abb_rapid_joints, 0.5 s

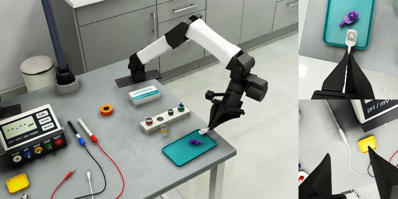R joints -1 23 75 80 89 3, 398 -297 127, 3 3 -100, 7 100 3, 75. L joints -30 51 62 72 59 69, 503 411 33, 19 -49 -85, -97 -20 -10, 4. Camera 1312 -69 854, -76 25 -60, 35 93 -6
T_ROB_R: MoveAbsJ [-0.6,23.1,75.1,80.2,88.5,3.3], vmax, fine, tool0;
T_ROB_R: g_MoveTo 75.0;
T_ROB_L: MoveAbsJ [-29.7,51.0,62.2,72.1,59.0,69.0], vmax, fine, tool0;
T_ROB_L: g_MoveTo 3.8;

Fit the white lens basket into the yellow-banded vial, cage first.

T_ROB_L: MoveAbsJ [-23.0,45.7,59.7,76.6,74.0,65.1], vmax, fine, tool0;
T_ROB_L: g_MoveTo 1.8;
